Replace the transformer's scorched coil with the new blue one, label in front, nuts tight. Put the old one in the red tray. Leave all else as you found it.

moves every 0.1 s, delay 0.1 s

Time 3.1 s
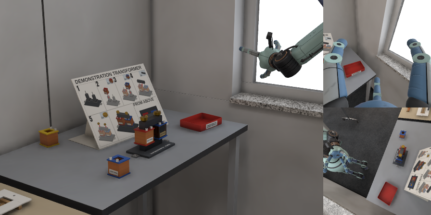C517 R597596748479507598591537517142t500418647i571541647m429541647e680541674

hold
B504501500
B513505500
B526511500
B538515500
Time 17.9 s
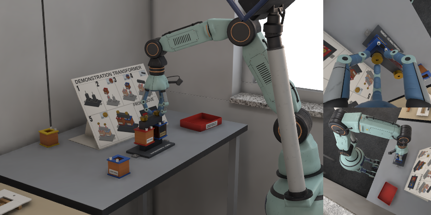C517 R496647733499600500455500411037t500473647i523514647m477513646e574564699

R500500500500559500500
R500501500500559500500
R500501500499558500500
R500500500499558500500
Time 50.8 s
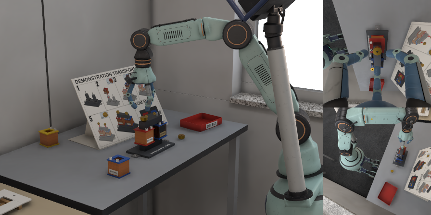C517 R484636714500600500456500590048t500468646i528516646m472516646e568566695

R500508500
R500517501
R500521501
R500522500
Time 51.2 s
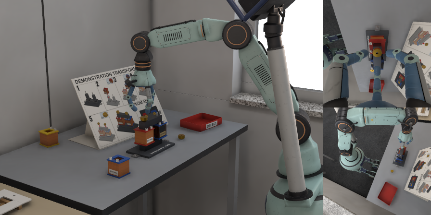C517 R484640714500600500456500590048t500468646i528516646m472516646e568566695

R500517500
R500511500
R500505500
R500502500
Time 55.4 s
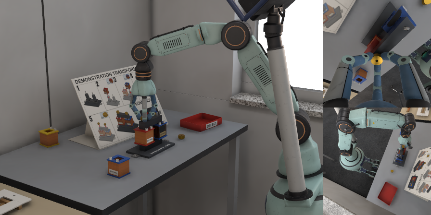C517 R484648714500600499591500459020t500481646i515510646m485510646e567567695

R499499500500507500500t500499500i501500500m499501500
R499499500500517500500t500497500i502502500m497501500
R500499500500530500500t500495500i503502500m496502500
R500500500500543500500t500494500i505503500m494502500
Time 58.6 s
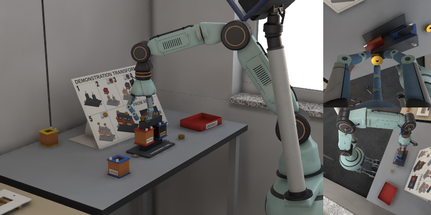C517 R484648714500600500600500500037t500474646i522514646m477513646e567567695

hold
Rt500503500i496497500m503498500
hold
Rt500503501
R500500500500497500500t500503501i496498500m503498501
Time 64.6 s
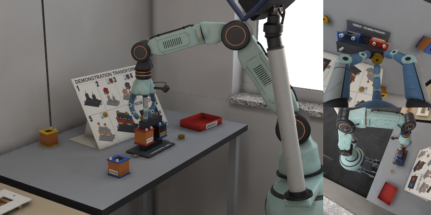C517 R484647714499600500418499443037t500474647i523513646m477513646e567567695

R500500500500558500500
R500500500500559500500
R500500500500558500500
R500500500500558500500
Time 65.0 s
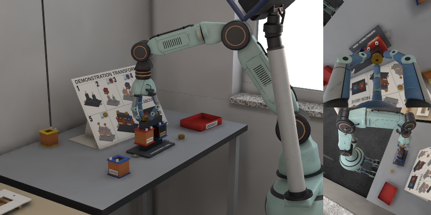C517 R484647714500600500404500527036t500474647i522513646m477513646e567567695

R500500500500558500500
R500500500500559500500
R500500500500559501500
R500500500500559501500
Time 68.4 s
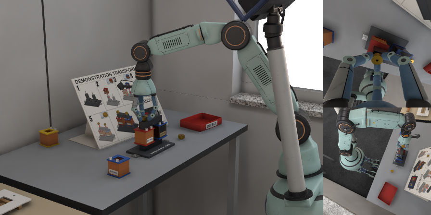C517 R484647714500600500559500581022t500481647i515511647m484509647e567567695

R500499500500441500500
R500499500500441500500
R500499500500441500500
R500499500499442500500
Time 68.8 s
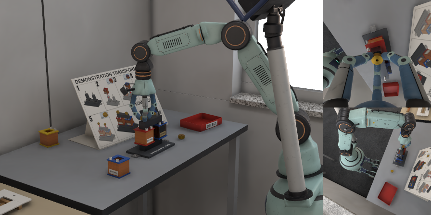C517 R484647714500600500473500596021t500481647i515511647m484509647e567567695

R500499500499441500500i491489494
R500499499500440500500
R500499499500440500500
R500499499500441500500
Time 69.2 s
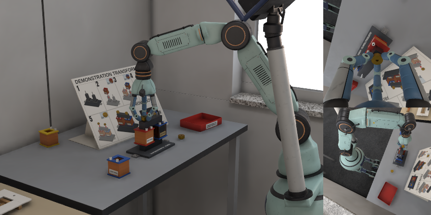C517 R484647714500600500404500529021t500481647i516511647m484510647e567567695

R500499500500441500500
R500499500500441500500
R501499500500441500500i492488494
R501499500500442500500
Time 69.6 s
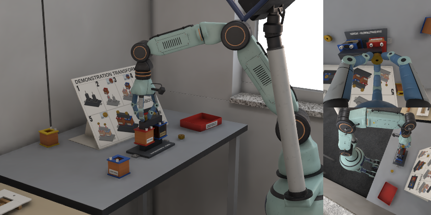C517 R484647714500600500412500453021t500481647i516510647m484510647e567567695

R501499500500441500500
R501499500500441500500
R501499500500441500500
R501499500500442500500
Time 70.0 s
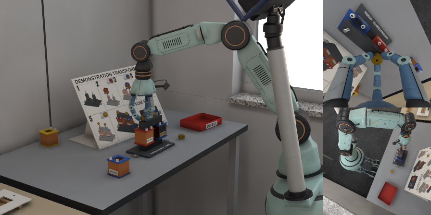C517 R484647714500600500481500402021t500481647i516510647m484510647e567567695

R501499500500441500500
R501499500500440500500
R500499501500442500500
R500499501500452500500m509494495
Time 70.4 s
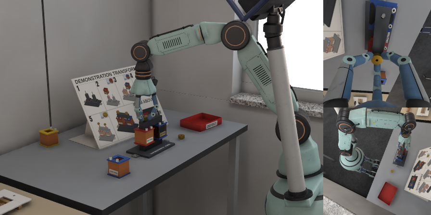C517 R484647714500600500565500424022t500481647i516510647m484509647e567567695

R500499501500465501500
R500499501500481501500
R500499501500494500500
hold
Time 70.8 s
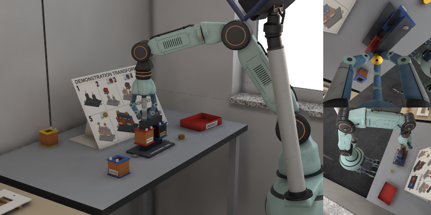C517 R484647714499600500591500458022t500481647i516510647m484510647e567567695

hold
R500499500500503500500t500505498i496494497m504496498
R500499500500507500500t500499500i499500500m501500500
R500499501500517500500t500498500i502501500m498501500
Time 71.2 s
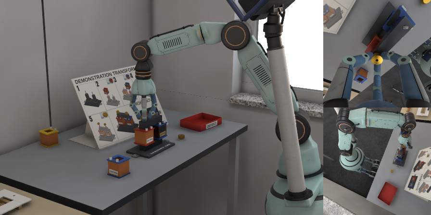C517 R484647714500600500590500456022t500481647i517510647m484510647e567567695

R500500501500529500500t500496500i503502500m496502500
R500500500500543500500t500493499i506504499m493502499
R500500500500554500500i505503499m494502499
R500500500500557500500t500497500i503502500m497501500
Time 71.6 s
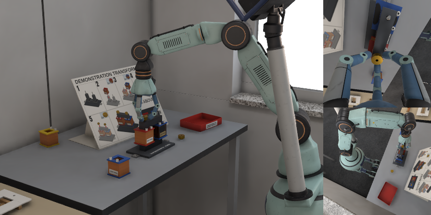C517 R484647714499600499556500417033t500475647i521512646m479512647e567567695

R500500500500558500500
R500500500500558499500t500501500
R500500500500559499500
R500500500500558500500
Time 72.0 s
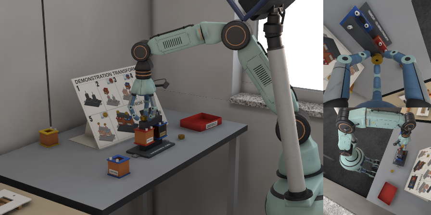C517 R484647714500600500471500404037t500473647i523514647m477513647e567567695

R500500500500558500500
R500500500500559500500
R500501500500558500500
R500500500500559500500i500499500
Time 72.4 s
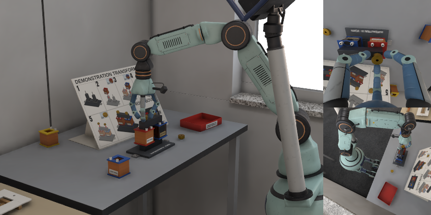C517 R484647714500600500408500461037t500474647i523514647m477513647e567567695

R500500500500559500500
R500500500500558500500
R500500500500558500500
R500500500500558500500
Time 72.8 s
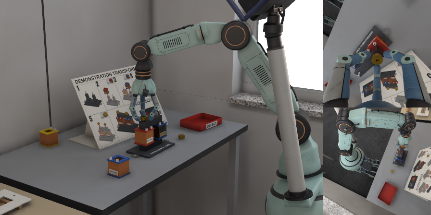C517 R484647714500600500412500547036t500474647i523513647m477513647e567567695

R500500500500559500500
R500500500500559500500
R500500500500559500500
R500500500500558500500
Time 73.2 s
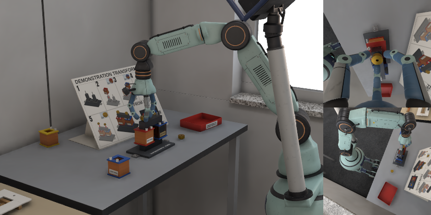C517 R484647714500600500482500598036t500474647i523513647m477513647e567567695

R500500500500558500500
R500500500500559500500
R500500500501559500500
R500500500501558500500
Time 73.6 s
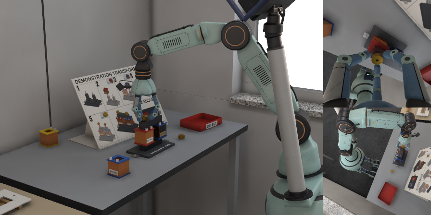C517 R484647714500600500572500569036t500474647i523513647m477513647e567567695

R500500500500557500500
R500500500500547500500
R500500500500535500500
R500500500500519500500
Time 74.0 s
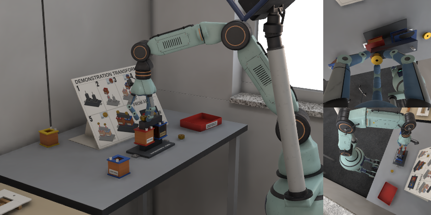C517 R484647714500600500599500510036t500474647i523513647m477513647e567567695

hold
hold
Rt500505500i495498500m505497500
hold
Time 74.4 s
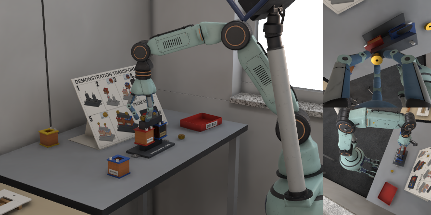C517 R484647714500600500600500499036t500474646i523513647m477513647e567567695

R500500500500499500500t500505500i495498500m505497500
R500500500500497500500t500505500i495497500m505497500
R500500500500486500500t500505500i496497500m505497500
R500500500500473500500t500499500i495497500m501500500
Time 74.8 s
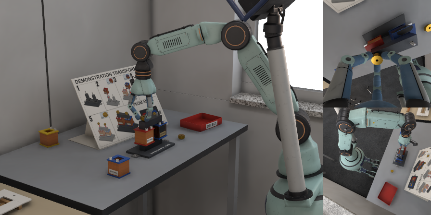C517 R484647714500600500600500509024t500480647i517510647m482509648e567567695

R500500500500458500500t500503498i496497498m506498497
R500500500500447500500t500507497i492495495m510496495
R500500500500441500500t500510496i490492493m514494493
R500500500500441500500
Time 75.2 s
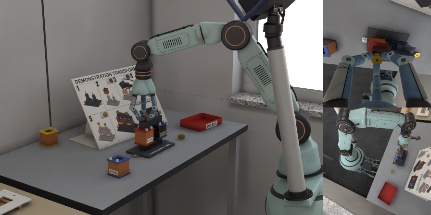C517 R484647714500600500575500566022t500481646i516510647m483508647e567567695

R500499500500442500500m513495494
R500499500499441500500m513496494
R500499500499441500500
R499499500500441500500
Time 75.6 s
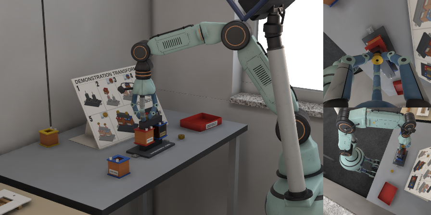C517 R484647714500600499496501600022t500481646i516510646m483509647e567567695

R499499500500440501500
R500499500500441500500
R500499499500441500500
R499499499500441500500
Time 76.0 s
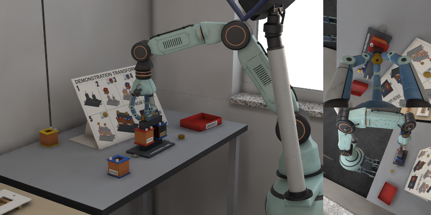C517 R484647714500600500419500559022t500481646i516510646m484509647e567567695

R500499500500441500500
R500499499500441500500
R500499499500441500500
R500499499500441500500
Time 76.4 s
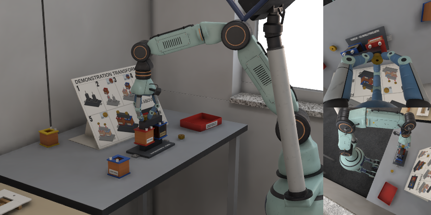C517 R484647714499600500403499474022t500481646i516510646m484509647e567567695

R500499499500441500500
R500499499500441500500
R500499499500442500500
R500499500500440500500
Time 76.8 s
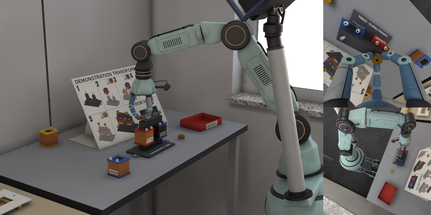C517 R483647714499600500460500409022t500481646i516510646m484509647e567567695

R501499500500440500500
R501499500500441500500
R500499500500441500500
R500499500500443500500i489492494m513497494
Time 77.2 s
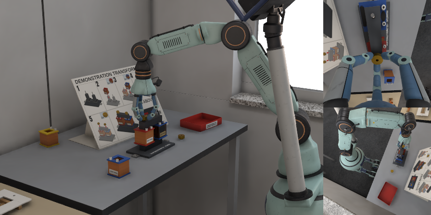C517 R483647714500600500547500412022t500481646i516510646m484509646e567567695

R500499500500453500500
R500499500500464500500
R501499500500481500500
R501499500500494500500t500504498i492494496m509498496
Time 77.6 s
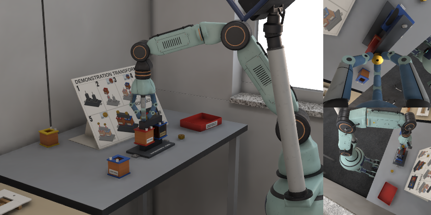C517 R483647714500600500590500456022t500481646i517510646m484510646e567567695

R500500500500499500500
Rt500505498
Rt500504499i493496497m506498498
R500499501500502500500t500501499i498499499m502499499
R500499501500507500500t500499500i501500500m499501500
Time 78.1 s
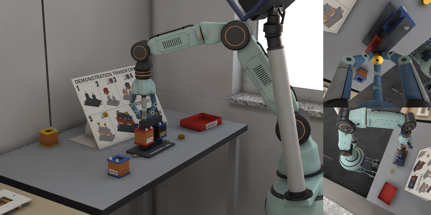C517 R484647714500600500591500458022t500481646i517510647m484510647e567567695

R500500500500517500500t500497500i503501500m498502500
R501500500500529500500t500495500i504502500m496502500
R501500500500543500500t500493500i505503500m494503500
R500500500500553500500t500496500i503502500m495502500
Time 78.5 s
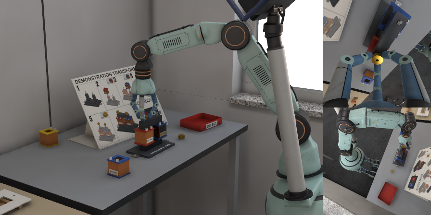C517 R484647714500600500577500436028t500478646i520511647m482512647e567567695

R499500500500557500500
R500500500500558500500m499500500
R500500500500559500500
R500500500500559500500
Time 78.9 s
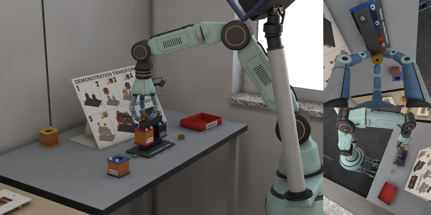C517 R484647714499600500504500400037t500473646i523513647m477513647e567567695

R500500500500559499500
R500500500500558499500
R500500500500559500500
R500500500500558500500
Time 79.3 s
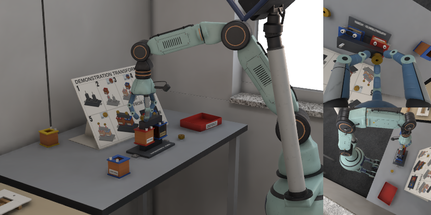C517 R484647714500600500425500434037t500473646i523513647m477513647e567567695

R500500500500559500500
R500500500500559500500
R500500500500559500500
R500500500500559500500
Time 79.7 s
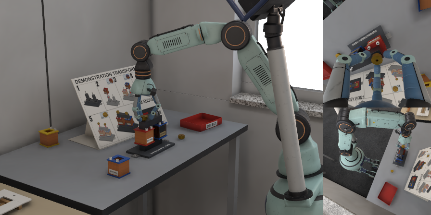C517 R484647714500600500401500516037t500473646i523513647m477513647e567567695

R500500500500558500500
R500500500500558500500
R500500500500559500500
R500500500500558500500
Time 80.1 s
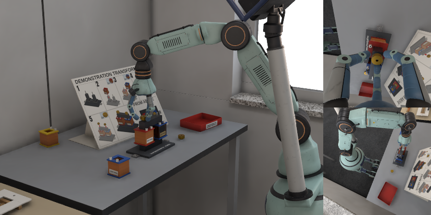C517 R484647714500600500450500587037t500473646i523513647m477513647e567567695

R500500500500558500500
R500500500501559500500
R500500500501558500500
R500500500500559500500
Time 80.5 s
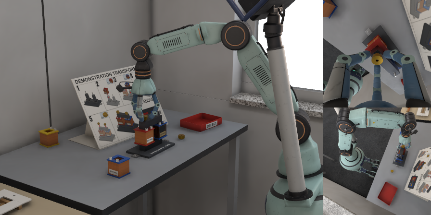C517 R484647714500600500536500593037t500473646i523513647m477513647e567567695

R500500500500559500500
R500500500500556500500
R500500500500546500500
R500500500500535500500
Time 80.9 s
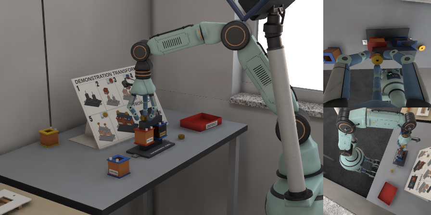C517 R484647714500600499595500532037t500473646i523513647m477513647e567567695

R500500500500520500500
hold
hold
Rt500505500i495497500m505497500
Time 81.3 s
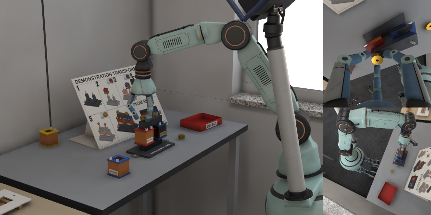C517 R484647714500600499600500499037t500473646i523513647m477513647e567567695

hold
Rt500505500i495497500m505497500
R500500500500497500500t500505500i495497500m505497500
R500500500500486500500t500505500i499500499m505497499
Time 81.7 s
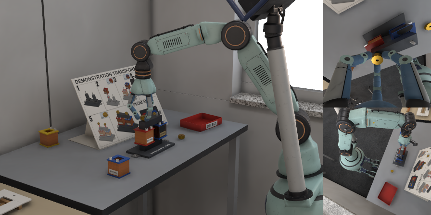C517 R484647714500600499600500499027t500478646i519511647m481511647e567567695

R500500500500473500500t500502500m503498499
R500500500500458500500t500503498i494497497m505498497
R500500500500447500500t500506497i490494496m509496496
R500500500500441500500m510497496
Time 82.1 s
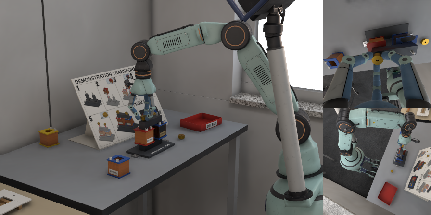C517 R483647714500600499593500538024t500480647i518511646m483509647e567567695

R500499500500441500500t500506497i491493496m511497495
R500499500500441501500t500507497i490492495m513497495
R500499500500440501500
R500499501500441500500t500507497m513497494
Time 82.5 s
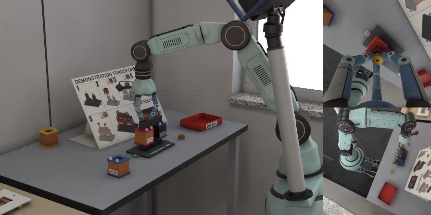C517 R484647714500600500529500596022t500481646i516510646m483508646e567567695

R500499500500440500500i490492495
R499499500500441500500
R499499500500441500500
R499499500500442500500m513498495
